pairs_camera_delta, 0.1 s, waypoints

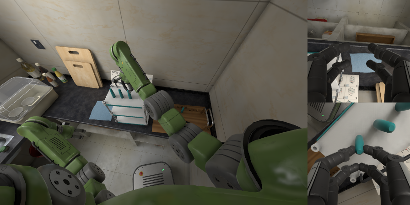R -155 -88 682, 0 58 81, -72 -56 40, 10, tips 18 -12 146, 18 14 146, -18 6 143, -18 -6 143. L -485 201 658, 2 38 92, -99 -9 6, 32, tips 18 24 146, 18 -24 147, -18 -24 146, -18 24 146. Base. Camera 900, 0 -58 -81

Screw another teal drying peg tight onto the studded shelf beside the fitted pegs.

R: position x=+4 y=+10 z=-7 rotation rx=+0.0 ry=+25.1 rz=+35.2 grip=-10 thumb thumb_x=+1 thumb_y=+13 thumb_z=-5 index index_x=+0 index_y=-20 index_z=-9 middle middle_x=+0 middle_y=-9 middle_z=-5 ring ring_x=+0 ring_y=+9 ring_z=-5 | L: position x=+1 y=-1 z=+0 rotation rx=+0.2 ry=-0.1 rz=+0.1 thumb thumb_x=+0 thumb_y=+0 thumb_z=+0 index index_x=+0 index_y=+0 index_z=+0 middle middle_x=+0 middle_y=+0 middle_z=+0 ring ring_x=+0 ring_y=-1 ring_z=+0 | base forward=+0 left=-1 turn_left=+0.0
